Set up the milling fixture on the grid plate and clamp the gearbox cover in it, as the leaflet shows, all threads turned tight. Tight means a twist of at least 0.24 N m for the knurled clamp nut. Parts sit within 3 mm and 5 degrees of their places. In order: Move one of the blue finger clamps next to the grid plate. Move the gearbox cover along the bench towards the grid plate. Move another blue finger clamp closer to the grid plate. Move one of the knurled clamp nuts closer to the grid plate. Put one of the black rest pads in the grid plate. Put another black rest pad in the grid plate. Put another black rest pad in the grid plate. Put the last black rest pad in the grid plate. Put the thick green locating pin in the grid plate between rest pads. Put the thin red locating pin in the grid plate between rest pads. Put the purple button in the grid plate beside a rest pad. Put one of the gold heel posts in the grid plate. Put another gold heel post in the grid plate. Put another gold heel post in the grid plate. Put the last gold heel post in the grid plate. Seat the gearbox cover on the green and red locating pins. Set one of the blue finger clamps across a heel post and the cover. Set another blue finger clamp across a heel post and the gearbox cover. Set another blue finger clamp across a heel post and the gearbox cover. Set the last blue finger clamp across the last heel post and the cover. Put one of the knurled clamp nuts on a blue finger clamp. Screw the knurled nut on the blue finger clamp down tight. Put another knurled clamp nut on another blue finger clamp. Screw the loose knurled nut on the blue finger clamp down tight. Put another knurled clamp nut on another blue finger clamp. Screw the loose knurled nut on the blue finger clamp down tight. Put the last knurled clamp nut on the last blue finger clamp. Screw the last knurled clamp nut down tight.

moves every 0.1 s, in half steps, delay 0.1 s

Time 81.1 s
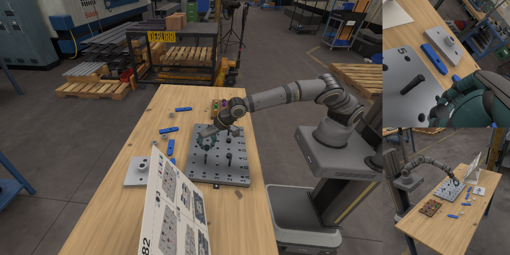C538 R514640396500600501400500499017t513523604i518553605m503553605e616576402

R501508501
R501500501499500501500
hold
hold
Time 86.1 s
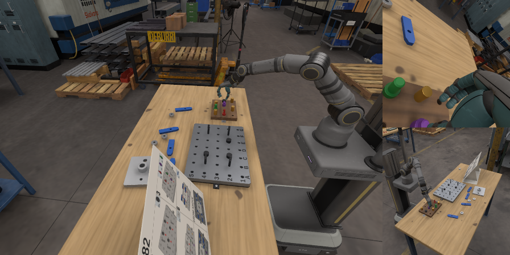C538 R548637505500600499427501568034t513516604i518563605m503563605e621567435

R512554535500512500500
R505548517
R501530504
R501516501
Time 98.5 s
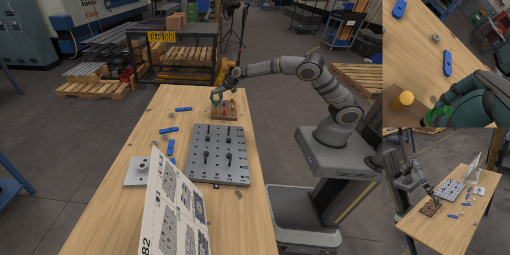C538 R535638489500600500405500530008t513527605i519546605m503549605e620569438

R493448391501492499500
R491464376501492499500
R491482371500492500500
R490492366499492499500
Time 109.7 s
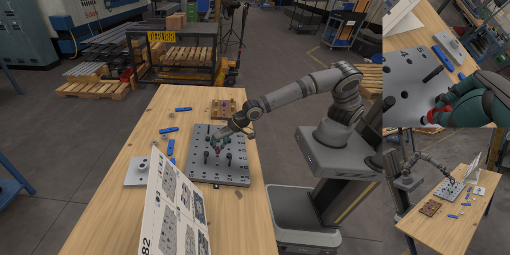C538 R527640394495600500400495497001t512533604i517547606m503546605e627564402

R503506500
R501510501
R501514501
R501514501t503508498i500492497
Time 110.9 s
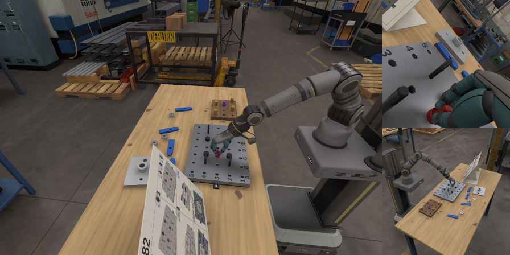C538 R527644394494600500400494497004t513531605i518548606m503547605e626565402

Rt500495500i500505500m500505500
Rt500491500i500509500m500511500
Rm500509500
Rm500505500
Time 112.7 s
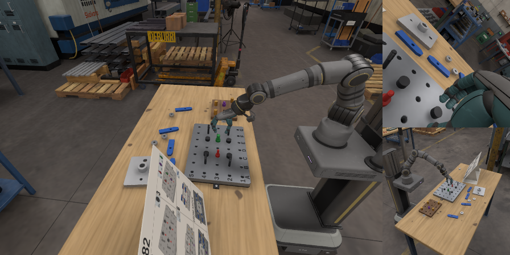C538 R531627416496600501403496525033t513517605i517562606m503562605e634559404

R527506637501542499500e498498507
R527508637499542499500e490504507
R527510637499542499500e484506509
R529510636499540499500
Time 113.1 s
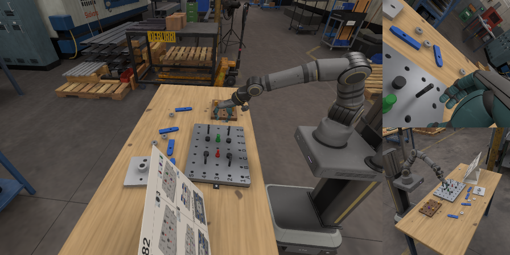C538 R535628435497600501411496545033t513517605i517562606m503562605e634558405

R529510636500540497500
R529510636500540497500
R527508637500542497500
R526510636499542499500
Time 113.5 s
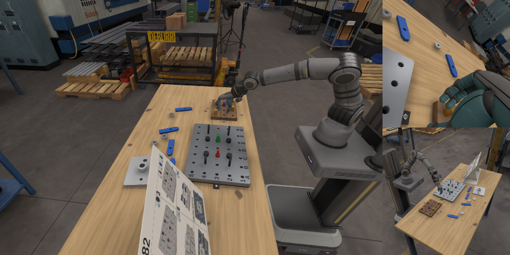C538 R540630458499600502423498564033t513517605i517562606m503562605e630560408

R527510634499540499500
R527512634500540500500
R529520633500540500500
R528528629500540500500
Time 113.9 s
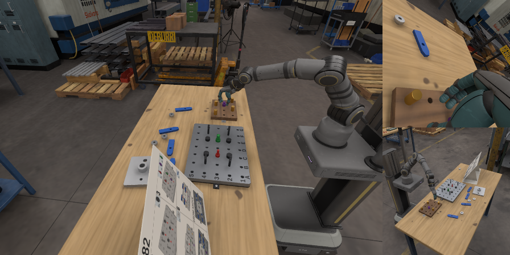C538 R545632480500600501441499580033t513517605i517562606m503562605e624564414

R524538613499536499500
R520546590499530499500
R511552557500522500500
R506552530500514500500
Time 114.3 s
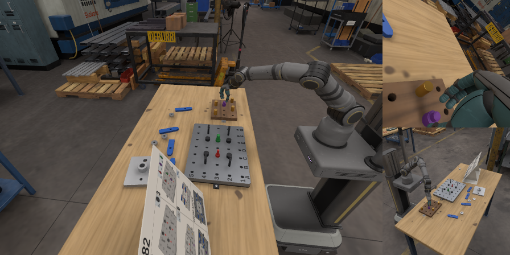C538 R549639500500600500459500591033t513517605i517562606m503562605e615572423

R502550511500508500500
R501542504
R501530501
hold
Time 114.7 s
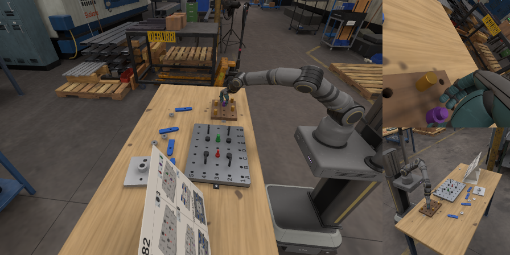C538 R549646501501600500463500593033t513517605i517562606m503562605e613575423

hold
hold
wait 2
Rt500505500i500496500m500497500
Rt500507500i500493500m500495500
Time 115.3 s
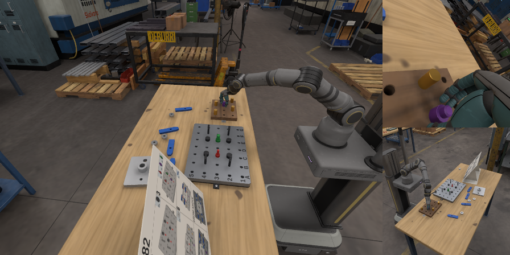C538 R549647501501600500463500593032t513517605i517561606m503562605e612576423

Rm500495500
Rt500506500i500493500m500495500
Rt500505500i500493500m500495500
Rt500502500i500493500m500495500
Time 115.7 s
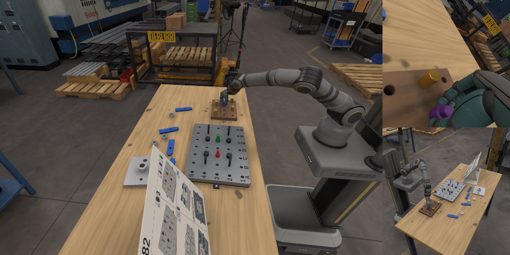C538 R549647501500600500463500593019t513523605i517554606m503556605e612576423

Rt500499500i500498499m500495500
Rm500494500
Rt500504499i500495499m500499500
Rt501510498i500492499m500499499
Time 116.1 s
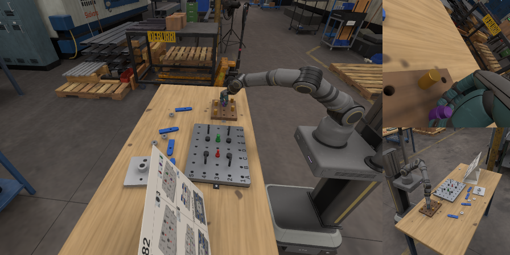C538 R549647501500600500463500593018t513522605i517552606m503552606e612576423

Rt501513497i500490498
Rm501498498
R501498501
R501484501
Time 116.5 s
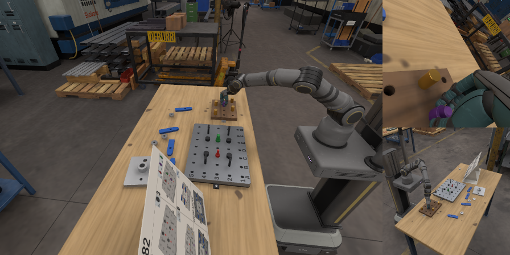C538 R549647501500600500463500593015t512524605i518551606m503552605e612576423

R500464500
R500442492
R502428479500498500500
R504424448500496500500e530464459
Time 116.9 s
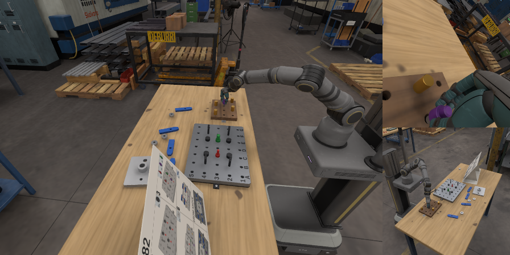C538 R549641500500600500462500593015t512524605i518551606m504552605e613574423

R504432415500494500500t503513496i499490496m500497499e538460438
R506450387500492500500t503515496i499489496m500496499e545462424
R508470374500492500500
R508486369500492500500
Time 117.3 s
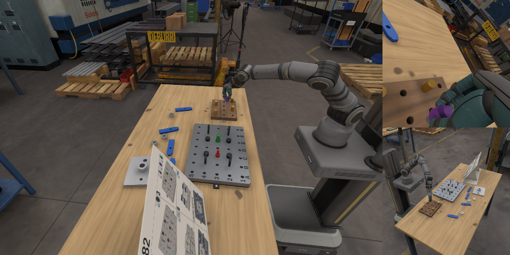C538 R550631486500600500459500591015t512524605i519551606m504552605e619568414

R508496366500494500500
R508502366499494499500
R507504364499494499500
R508504366499492499500
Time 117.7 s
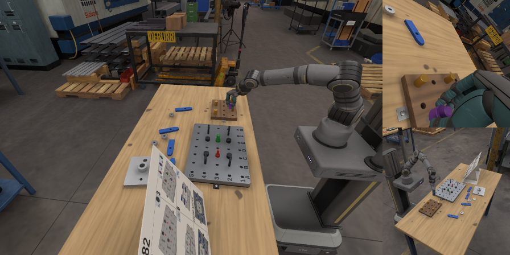C538 R551630464500600500456499590015t512524605i519551606m504552605e628564401

R508504366500492500500
R508506366500492500500
R508508366500494500500
R508516366499494499500t504515496e540518442
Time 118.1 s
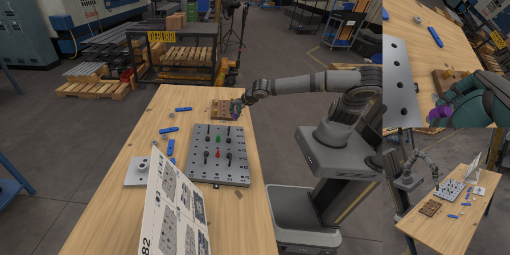C538 R552631441500600501452499587015t512524605i519551606m504552605e636564391

R508522372499494499500e535522447
R507532391499494499500e526524455
R506540417500494500500
R503544449
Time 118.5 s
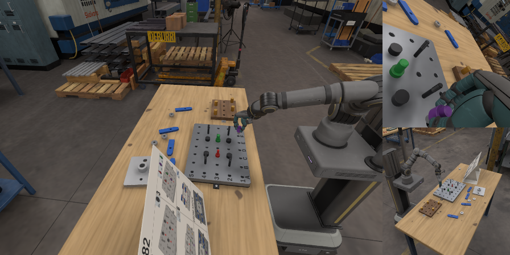C538 R554635420500600501449499586015t513524605i519551606m504552605e643567382

R500542473
R500528492
hold
hold
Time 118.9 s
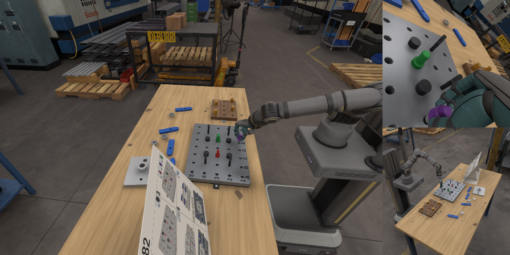C538 R554642415500600501448499585015t513524605i519551606m504552605e643570378

R500500503
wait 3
R501498504
R501502504
R501506504
R500510503
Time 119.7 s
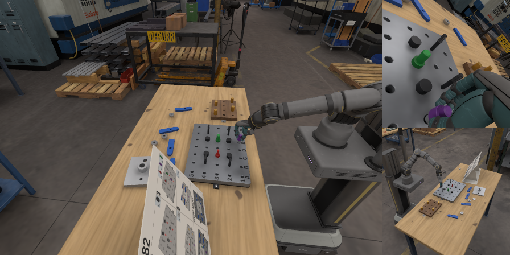C538 R554642415500600501448499585015t513524605i519551606m504552605e643570378

R500512503
R500514503
R500514503
R499514501
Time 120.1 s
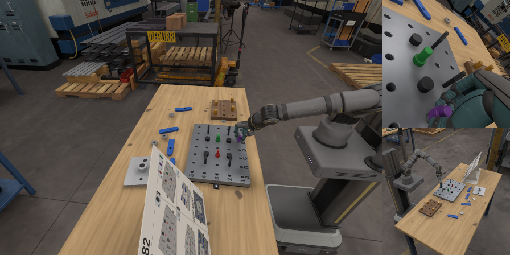C538 R554644416500600501448499585015t513524605i519551606m504552605e642571378

R500514500
R501512501t501508498i499494498m500499499
Rt500499500i500499500m500499500
R500502503i500501500m500501500
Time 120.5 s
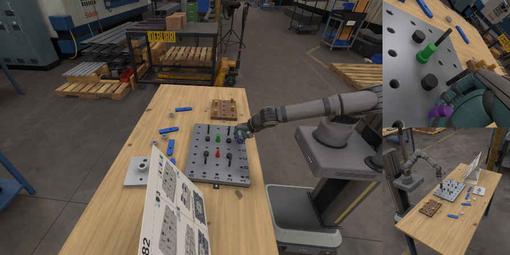C538 R554646416500600501448499585015t513524605i519551606m504552605e642572377

Rt500498500i500502500m500502500
Rt500498500i500502500m500503500
Rt500498500i500503500m500503500
Rt500493499i500510499m500508500
Rt500495499i499509499
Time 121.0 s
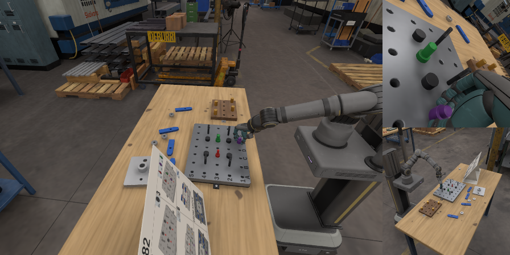C538 R554647416500600501448499585022t513521605i519555606m504555605e642572377

hold
hold
Rm500501500
hold
Ri500499500
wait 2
R499482501
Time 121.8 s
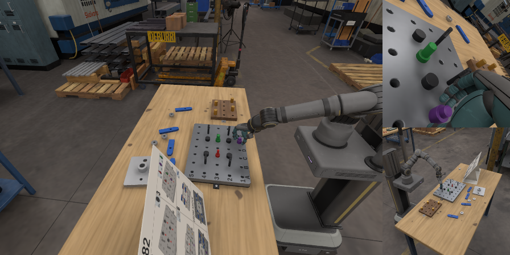C538 R554647416500600501448499585033t513516604i518562605m504562605e642572377

R500462503t500501500i500499500m500499500
R501438510499496499500t500503500i500497500
R502426523499494499500t500501500i500499500
R504424555500490500500t500503500i500498500m500499500
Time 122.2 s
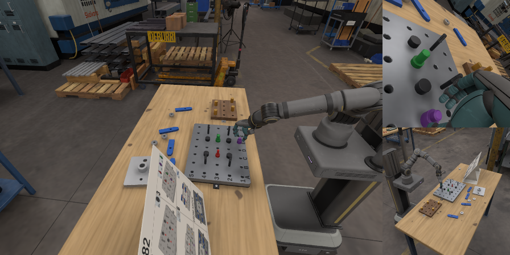C538 R554640416500600500447500585031t513517604i518560605m504561605e643570379

R508434592500488500500t500500501i500501500
R511454622500488500500
R514474638500488500500
R514490644500488500500m500501500
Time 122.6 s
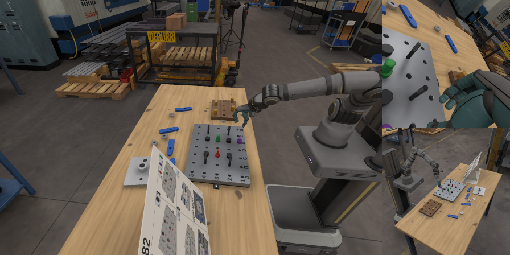C538 R556630434500600500441500580030t513518605i518561605m504561605e644560390

R514500644500486500500
R513506645500486500500
R514508644500486500500
R514508647500486500500
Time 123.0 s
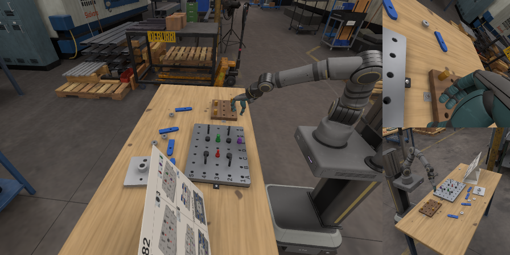C538 R558630455501600500435500576031t513518605i518561605m504561605e642556400

R513508645501486501500
R514508647501486501500
R514508647501488501500
R517512647500488500500
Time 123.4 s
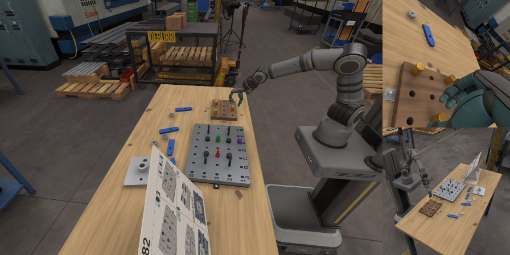C538 R560632478500600500429500570031t513518605i518561605m504562605e638554416

R515518645500488500500
R516528637500486500500
R514536622500488503500
R512546591500490503500e480532570
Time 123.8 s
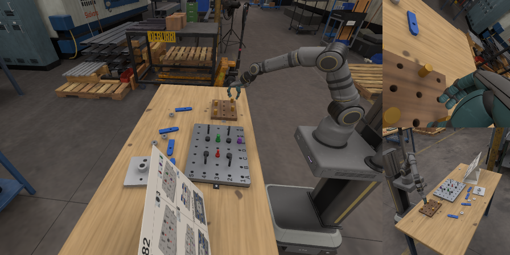C538 R562635501501600500424501565031t513518605i518561605m504562605e633557432

R508550560501494501500
R504550529
R502546511
R501532504
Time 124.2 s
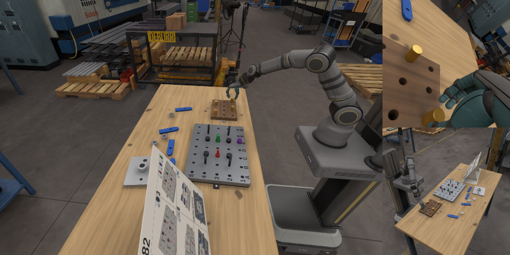C538 R563643511500600500421500562031t513518605i518561605m504562605e629562442

hold
R500504500
hold
hold
hold
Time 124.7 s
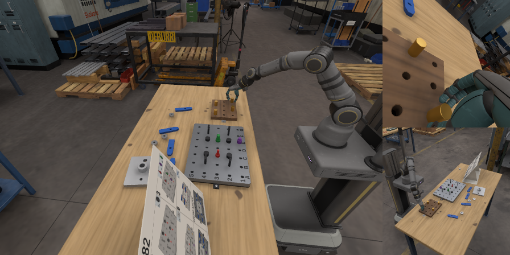C538 R563646512500600500422500562031t513518605i518561605m504562605e629563443

hold
hold
R499500499
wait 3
Rt500505499i500497500m500498500
Rt500507499i500494500m500495500
hold
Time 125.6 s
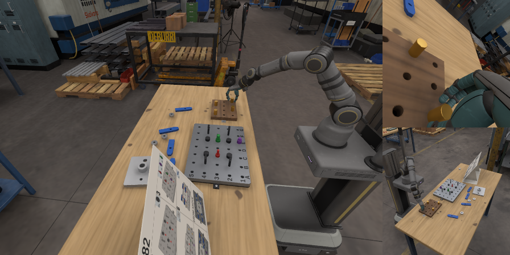C538 R563646511500600500422500562025t513521604i518558606m504560605e629563443

Ri500494500m500495500
Rt500503500i500494500m500495500
Rt500498500i500494500m500495500
Ri500494500m500495500
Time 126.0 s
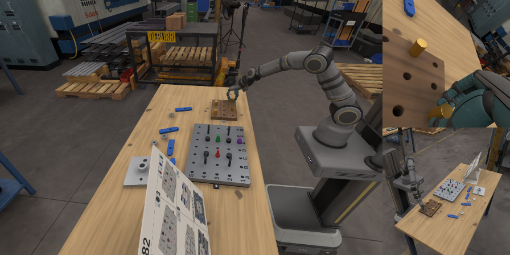C538 R563646511500600500422500562017t513524604i518552606m504553605e629563443

Ri500499499m500495500
Rm500495500
Ri500499499m500499500
Rt500505499i500494499m500499499
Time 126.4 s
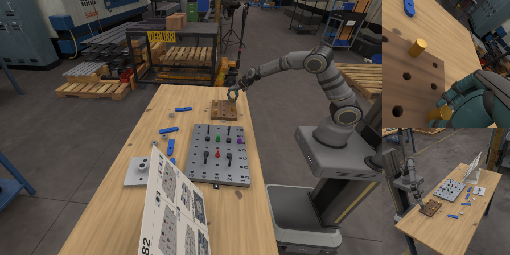C538 R563646511500600500422500562016t513521604i518551605m504550606e629563443

Rt500510498i499491498m500498498
R500496500t500508499i499493499m500498499
R500484500t501508498i499494498m500498499
R500466500500498500500
